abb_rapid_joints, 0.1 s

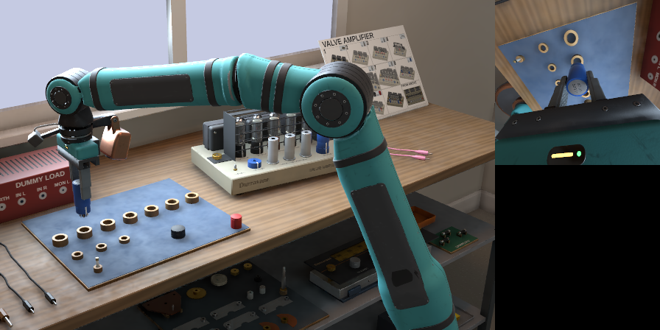R joints -23 19 80 0 81 126, 783 308 122, 0 0 -100, 98 -22 0, 34. Camera -352 1100 762, 59 -70 -40, -76 -64 1
MoveAbsJ [-23.0,18.6,80.1,0.2,81.0,125.7], vmax, fine, tool0;
g_MoveTo 33.8;

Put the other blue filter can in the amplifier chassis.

MoveAbsJ [-18.9,14.9,84.6,-0.1,80.4,122.8], vmax, fine, tool0;
g_MoveTo 0.0;
